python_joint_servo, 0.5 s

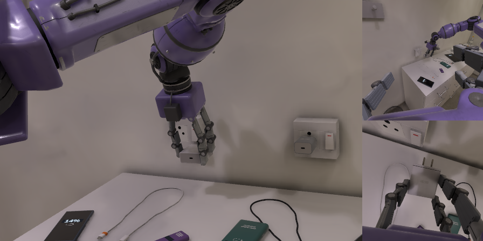R joints -27 108 30 97 -90 55 53, 500 -565 132, 21 -17 -96, -60 -80 1, 60. L joints 48 57 17 125 -62 68 -8, 467 98 441, 16 -97 -20, -94 -21 27, 128. Torso joints 436. Camera -540 -337 475, 95 -19 -25, -22 -97 -10
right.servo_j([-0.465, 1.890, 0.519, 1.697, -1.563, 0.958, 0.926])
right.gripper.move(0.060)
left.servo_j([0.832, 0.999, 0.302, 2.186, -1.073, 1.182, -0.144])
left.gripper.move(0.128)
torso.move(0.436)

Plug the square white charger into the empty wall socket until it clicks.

right.servo_j([-0.486, 2.127, 0.522, 1.670, -1.424, 0.917, 1.094])
right.gripper.move(0.051)
left.servo_j([0.831, 1.000, 0.303, 2.188, -1.074, 1.182, -0.143])
